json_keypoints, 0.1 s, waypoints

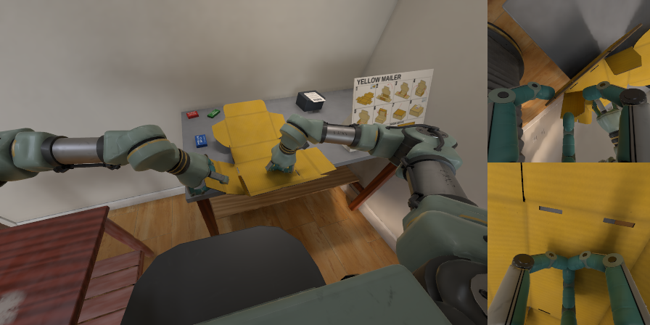R 498 -248 2, 25 1 -97, -92 30 -24, 0, tips 0 -9 132, 7 2 130, -6 3 131. L 426 -1 90, 22 -47 -86, 97 1 24, 45, tips 0 31 133, 27 -15 133, -26 -15 133. Base. Camera 101 -18 504, 67 -15 -73, -22 -97 0
{"right": {"points": [468.1, -248.9, 118.1, 507.5, -251.0, 4.3, 489.0, -245.1, -0.5], "thumb": [0.0, -8.6, 131.8], "index": [6.9, 2.3, 130.1], "middle": [-6.0, 3.5, 130.8]}, "left": {"points": [399.5, 55.5, 192.2, 457.4, -0.5, 97.5, 394.2, -1.2, 81.6], "thumb": [0.0, 30.7, 132.5], "index": [27.1, -15.3, 133.2], "middle": [-25.8, -15.2, 132.8]}, "base": [0.0, 0.0, 0.000]}

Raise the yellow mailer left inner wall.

{"right": {"points": [466.6, -250.5, 109.6, 505.9, -251.9, -4.2, 487.3, -246.0, -8.9], "thumb": [0.0, -7.1, 131.6], "index": [6.3, 4.3, 131.2], "middle": [-3.3, 3.5, 131.0]}, "left": {"points": [403.1, 22.9, 223.0, 460.1, -31.9, 127.2, 397.5, -32.7, 112.0], "thumb": [0.0, 30.5, 133.4], "index": [25.3, -15.5, 132.8], "middle": [-26.0, -15.0, 132.3]}, "base": [-0.1, 0.7, 0.001]}
